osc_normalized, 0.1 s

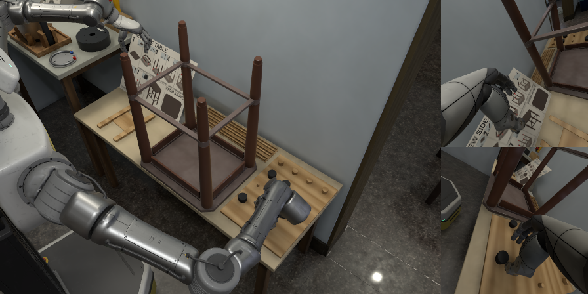R 600 -419 92, 0 0 -100, 29 96 0, 53, tips 13 16 133, 25 86 135, 6 86 135, -11 86 131. L 625 379 352, 0 0 -100, -88 48 0, 65, tips 12 -10 134, 25 -91 135, 7 -91 135, -12 -92 131. Base. Camera 37 -851 1218, 43 52 -74, 76 -65 0

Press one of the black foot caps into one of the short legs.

[0.000, -0.004, -0.040, 0.000, 0.000, 0.000, -0.03, 0.000, 0.000, 0.000, 0.000, 0.000, 0.000, 0.000, 0.000, 0.000, 0.000, 0.000, 0.000, 0.000, 0.000, 0.000, 0.000, 0.000, 0.000, -0.26, 0.000, 0.000, 0.000, 0.000, 0.000, 0.000, 0.000, 0.000, 0.000, 0.000, 0.000, 0.000, 0.000, 0.000, 0.000]
